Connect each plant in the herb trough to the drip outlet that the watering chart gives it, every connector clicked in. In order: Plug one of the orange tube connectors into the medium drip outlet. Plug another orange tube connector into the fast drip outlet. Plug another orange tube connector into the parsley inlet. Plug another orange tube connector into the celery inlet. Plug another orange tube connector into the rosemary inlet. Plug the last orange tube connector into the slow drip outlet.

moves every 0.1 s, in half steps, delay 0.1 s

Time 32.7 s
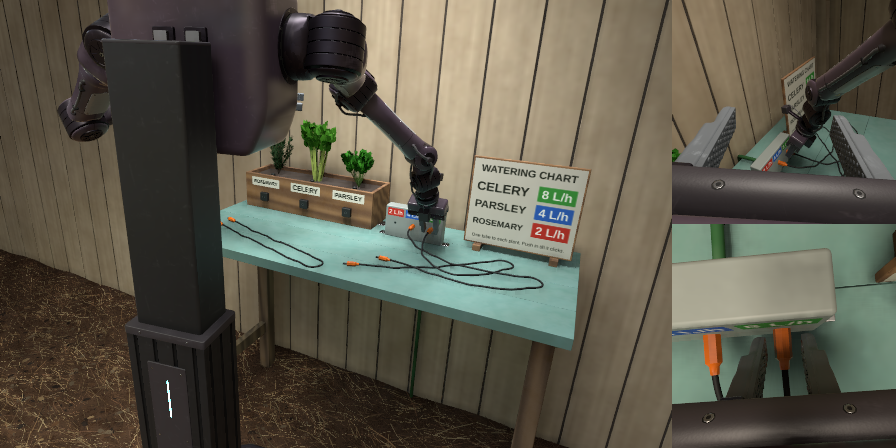C521 R583636594523588542588500453028e515526539 L484540588600507503501519402073e353549543

L501498497500500500470
hold
hold
hold
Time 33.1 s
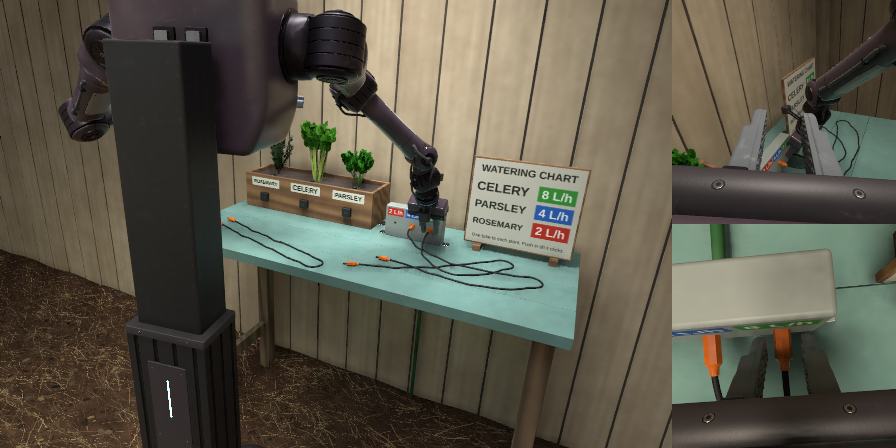C521 R583637594523588542588500453028e515526539 L484541589600507503501519402029e353549544

R498496497 L499500498
R496482493 L497508499497494502500
R494468485 L493520500493486504500
R487456463 L488532501488478508500
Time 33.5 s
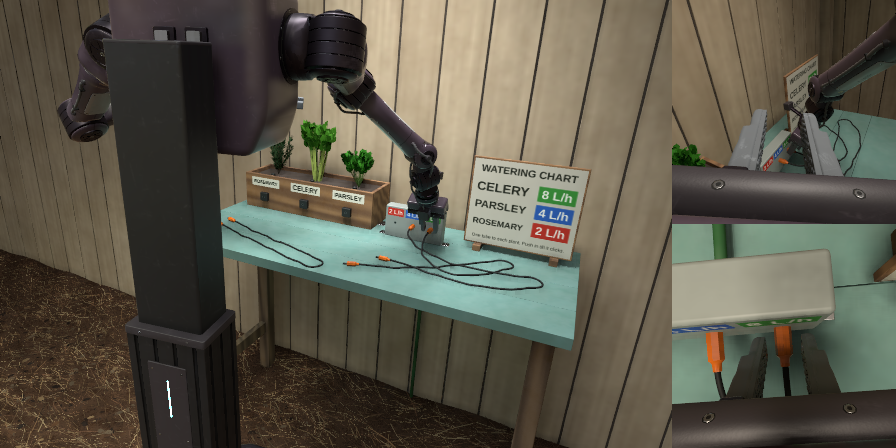C521 R582634594523588542588500453028e514525539 L484542589599508506504517402029e352550543

R477452438 L487540502484472508500
R476452422 L485544503484470508500
R475456413500498500500e474448508 L485546503483470511500
R472460413500492500500e496434508 L486546505483470511500
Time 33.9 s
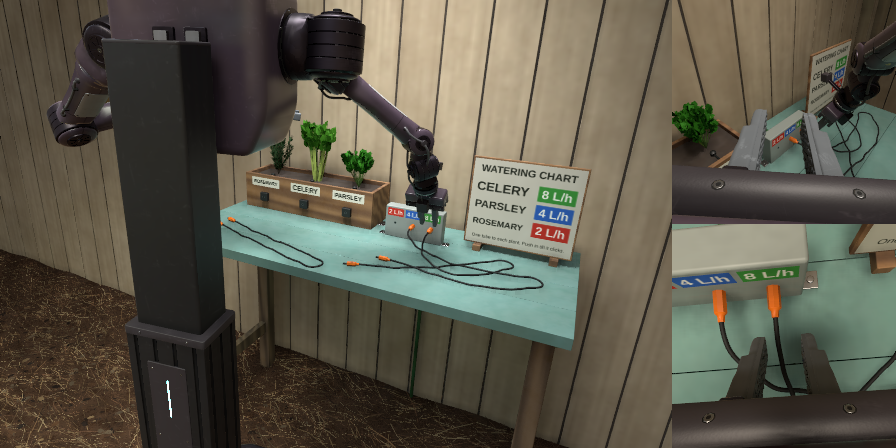C521 R578624580523588542588500453028e504516542 L481551590595517525524507403029e349551537

R471460414503484501500e507444503 L488546503482470510500
R469460415503480501500e509456503 L488546503482468510500
R466458414503478501500e516460499 L485546503483468511500
R465456415503478501500e526464499 L484546501483470511500
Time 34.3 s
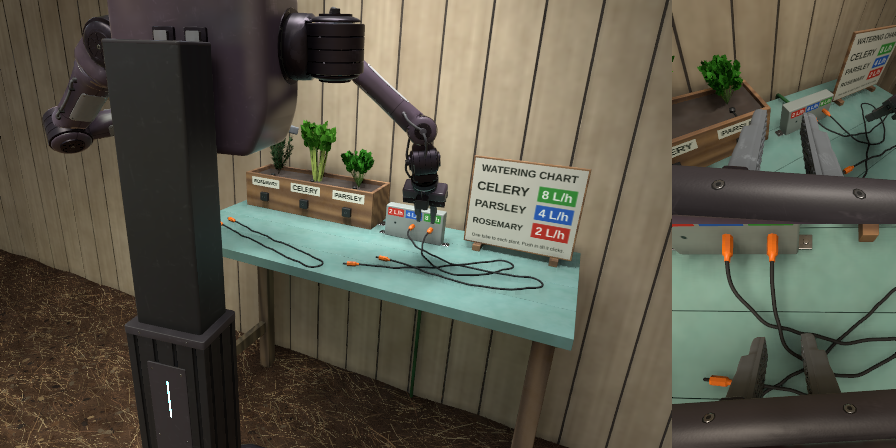C521 R571615561518587546593500464028e503504543 L477562592585529543546497411029e348554532

R465456415503478501500e523480499 L482544502482470510500
R466458414504478499500e526498499 L482546502482470510500
R467460416504478499500e547488495 L484546501483470511500
R474466433503482501500e564474491 L484546501483470511500
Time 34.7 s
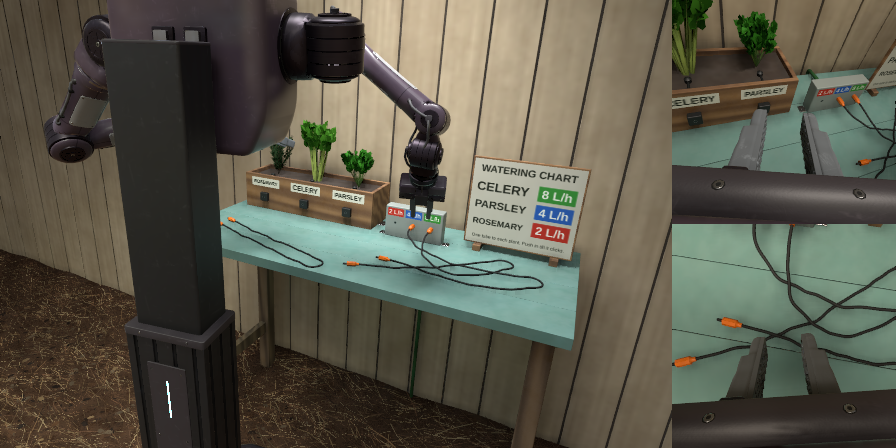C521 R563605542511586550598499479028e507499542 L473572592571542557565490425029e351559527

R483476454503488501500e555474489 L483546500483470511500
R489488473501492502500e538486491 L481546501483468511500
L481548501482468510500
L481546501484470508500
